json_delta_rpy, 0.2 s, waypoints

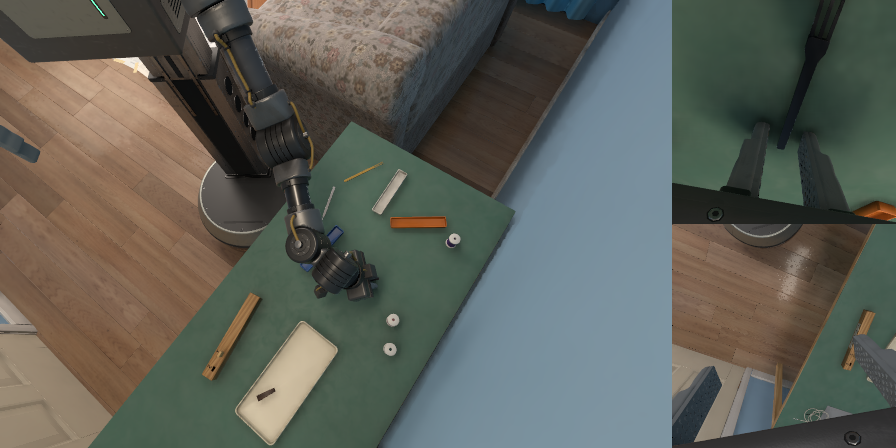R 456 21 1299, 0 0 -100, 0 100 0, 110. L 550 575 815, -8 38 -92, -98 -20 0, 26. Camera 702 551 1671, -34 -7 -94, -1 100 -7

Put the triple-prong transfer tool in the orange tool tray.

{"right": {"position": {"x": 0.4, "y": 0.5, "z": -0.1}}, "left": {"position": {"x": 0.1, "y": 0.3, "z": -1.3}, "rotation": {"roll": -0.4, "pitch": 0.2, "yaw": 0.0}, "grip": 0.00}}
